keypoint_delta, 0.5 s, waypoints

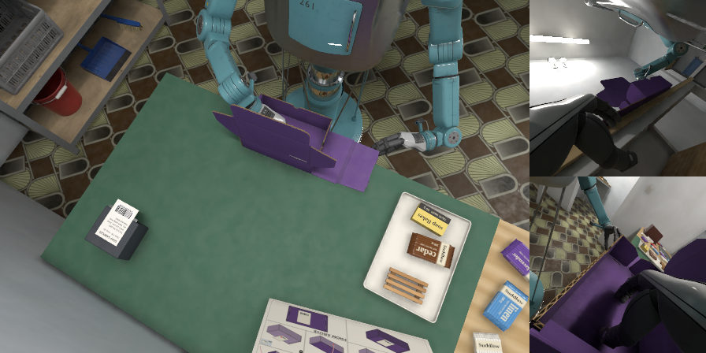R -47 978 461, 0 100 -1, 87 0 -50, 58, tips 15 12 124, 21 85 125, 4 84 125. L 285 1043 414, -85 47 -23, 45 88 12, 58, tips 15 -11 124, 21 -83 126, 4 -84 125. Base. Camera 1847, -8 95 31, 100 8 0

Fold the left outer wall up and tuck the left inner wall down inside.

R498514502496499504504500499t500498501i500501500m500501501 L473464484512513506500509503t500500500i500500500m500500500 B500500500
